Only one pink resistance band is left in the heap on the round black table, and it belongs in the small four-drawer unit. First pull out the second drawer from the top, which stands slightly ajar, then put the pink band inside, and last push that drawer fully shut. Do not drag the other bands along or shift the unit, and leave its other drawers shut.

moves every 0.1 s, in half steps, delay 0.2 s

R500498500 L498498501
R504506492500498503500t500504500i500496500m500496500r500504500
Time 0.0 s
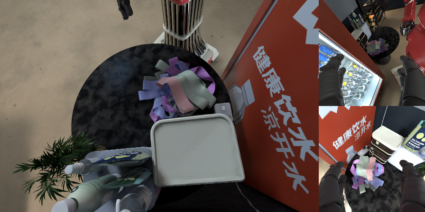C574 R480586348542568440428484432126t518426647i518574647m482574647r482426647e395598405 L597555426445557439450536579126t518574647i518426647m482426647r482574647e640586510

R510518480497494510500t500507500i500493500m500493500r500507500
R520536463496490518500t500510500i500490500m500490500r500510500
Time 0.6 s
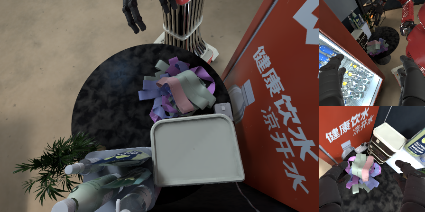C574 R484593340538571441436475428110t518437647i518563647m482563647r482437647e397596398 L597555426445557439450536579126t518574647i518426647m482426647r482574647e640586510

R534560438493482530500t500505500i500489500m500489500r500511500
R534560435493482530500t500506500i500489500m500489500r500511500
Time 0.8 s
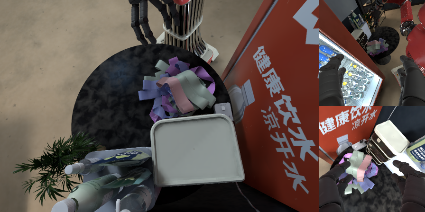C574 R488602332533574442447464424097t518443647i518556647m482556647r482444647e399595392 L597555426445557439450536579126t518574647i518426647m482426647r482574647e640586510

R536562434493482530500t500507500i500489500m500489500r500511500
R533560436491482529500t500508500i500489500m500489500r500511500
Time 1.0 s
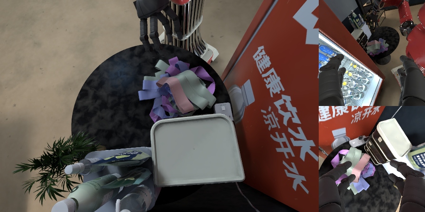C574 R492608325528577442457457421087t518446647i518549647m482549647r482451647e402594386 L597555426445557439450536578126t518574647i518426647m482426647r482574647e640586510

R533560436491482529500t500508500i500489500m500489500r500511500
R534560435493482530500t500509500i500488500m500488500r500512500
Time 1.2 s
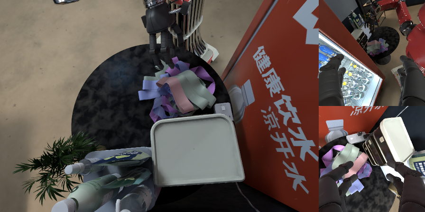C574 R495615318523578442467451420076t518450647i518542647m482542647r482458647e406593379 L597555426445557439450536579126t518574647i518426647m482426647r482574647e640586510

R536562434493482530500t500509500i500488500m500488500r500512500
R535560437493482530500t500509500i500488500m500488500r500512500
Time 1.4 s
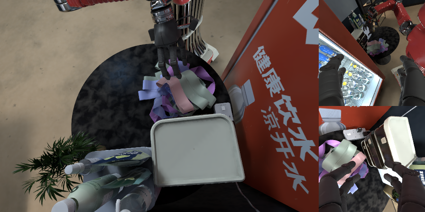C574 R499622311519579442478445419064t518456647i518536647m482536647r482464647e410593372 L597555426445557439450536578126t518574647i518426647m482426647r482574647e640586510

R532556442493484528500t500510500i500488500m500488500r500512500
R524546452494486522500t500510500i500494500m500494500r500506500
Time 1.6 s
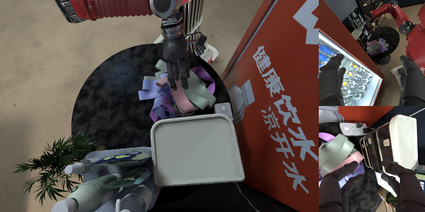C574 R503629304514580441491442419051t518461647i518529647m482529647r482471647e416596364 L597555426445557439450536579126t518574647i518426647m482426647r482574647e640586510

R518534464495490516500t500511499i500495499m500495499r500505499
R509516478496494511500t500511499
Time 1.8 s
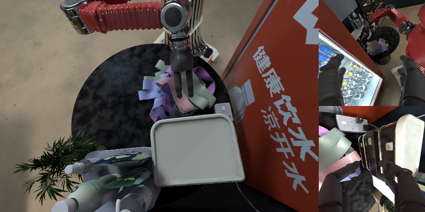C574 R506635298509580440501440420039t518467647i518522647m482522647r482478647e421601357 L597555426445557439450536578126t518574647i518426647m482426647r482574647e640586510

R504504492t500506500
Rt500505500
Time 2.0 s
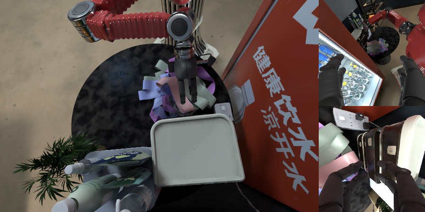C574 R507638294507579439507439421030t518474647i518520647m482520647r482480647e425606353 L597555426445557439450536579126t518574647i518426647m482426647r482574647e640586510

Rt500502499i500495499m500495499r500505499
Rt500506498i500489497m500489497r500511497
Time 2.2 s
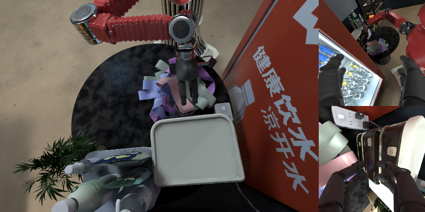C574 R508639293506579439508439422024t518479647i518519646m482519646r482481646e426608352 L597555426445557439450536579126t518574647i518426647m482426647r482574647e640586510

Rt500501500i500499500m500499500r500501500
Ri500504501m500504501r500496501
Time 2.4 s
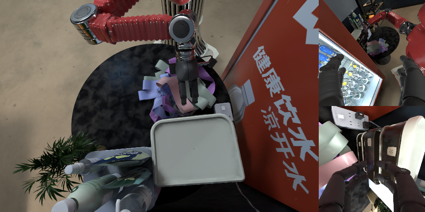C574 R508639293506579439508438422020t518481646i518517646m482517646r482483646e426608352 L597555426445557439450536579126t518574647i518426647m482426647r482574647e640586510

R498494501
hold
